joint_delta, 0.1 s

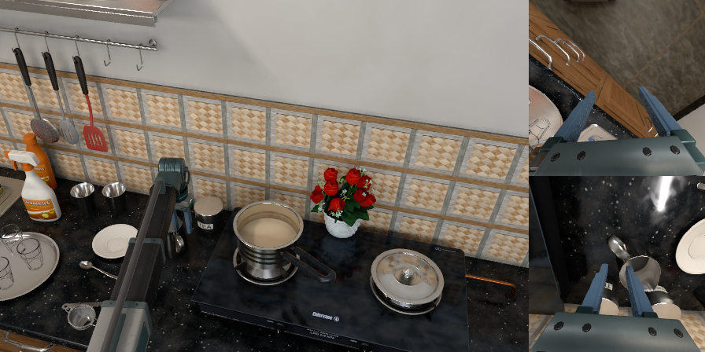R joints 32 157 174 -1 -87 14, 680 -570 924, 4 -4 -100, 72 69 0, 32. L joints 5 140 162 0 -90 0, 752 229 924, 0 0 -100, -8 100 0, 80. Torso joints 674. Camera -390 -239 2014, 67 -39 -63, -50 -87 0

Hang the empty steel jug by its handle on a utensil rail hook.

R493483483476579515500
